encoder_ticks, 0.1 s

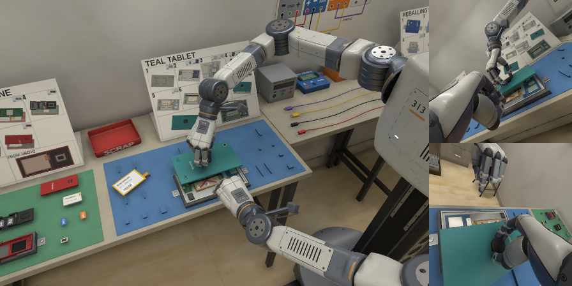R joints 77 74 -91 97 103 -44 -32, 535 -354 60, 0 0 -100, 70 72 0, 30, tips 15 22 125, 24 67 126, 6 68 125, -10 43 56, -22 42 51. L joints 85 9 -117 76 -147 -19 -129, 528 -197 70, 4 -59 -80, -6 80 -59, 0, tips 21 -44 80, 17 -48 125, 6 -43 74, -10 -41 66, -22 -39 60. Torso joints 656. Base. Camera 765 274 772, -28 -67 -69, -92 38 0
2928,2889,1008,3153,3225,1550,1685,30,15,22,125,24,67,126,6,68,125,-10,43,56,-22,42,51,3011,2149,722,2918,380,1827,585,0,21,-44,80,17,-48,125,6,-43,74,-10,-41,66,-22,-39,60,656,0,0,2048

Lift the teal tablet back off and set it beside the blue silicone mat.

2960,2917,970,3102,3311,1533,1574,15,18,51,115,22,54,122,6,53,120,-10,42,56,-22,42,51,3043,2140,701,2928,382,1834,610,0,21,-44,80,17,-48,125,6,-43,74,-10,-40,66,-22,-39,60,653,0,0,2048
